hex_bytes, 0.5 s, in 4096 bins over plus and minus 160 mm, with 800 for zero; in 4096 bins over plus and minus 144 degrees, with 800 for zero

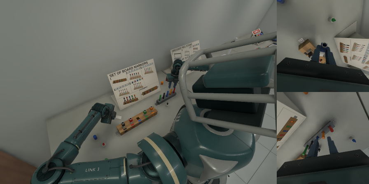R 275 685 747, 0 100 0, 100 0 8, 30. L -166 683 459, 11 90 42, 14 -44 89, 18. Base. Camera 811, 0 71 71, 100 0 0

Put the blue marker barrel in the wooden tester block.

800800800800800800BA3311A737F77F197C9EDE2F800800800
